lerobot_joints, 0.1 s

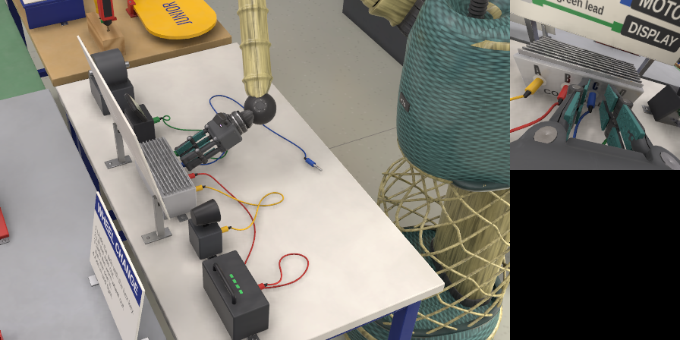R joints 119 23 41 121 14 61 128, 792 -9 63, 89 20 -41, 21 -98 -1, 29. Torso joints 575. Camera 966 1433 1313, -18 -72 -67, -97 23 2
{"j1.pos": 118.8, "j2.pos": 22.5, "j3.pos": 41.2, "j4.pos": 121.3, "j5.pos": 14.1, "j6.pos": 60.6, "j7.pos": 128.4, "grip.pos": 26, "t1.pos": 575.2}

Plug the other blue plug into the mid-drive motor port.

{"j1.pos": 120.7, "j2.pos": 23.4, "j3.pos": 41.2, "j4.pos": 123.9, "j5.pos": 14.9, "j6.pos": 60.8, "j7.pos": 127.6, "grip.pos": 26, "t1.pos": 575.4}
